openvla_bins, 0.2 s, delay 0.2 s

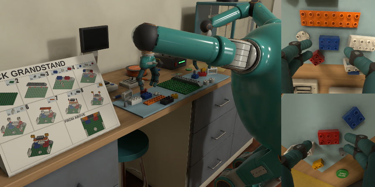R 372 -162 1557, 1 93 37, -100 4 -7, 57, tips 0 -38 146, 12 37 146, -12 36 147. L 33 -39 1236, 0 93 38, -71 27 -65, 57, tips 0 38 145, 12 -36 146, -12 -36 147. Base. Camera 494, 0 -93 -37

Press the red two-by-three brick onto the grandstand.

128 138 132 128 128 128 98 128 132 128 128 124 128 128 124 128 128 128 128 128 128 128 116 128 128 128 128 128 128 128 128 128 128 128 128
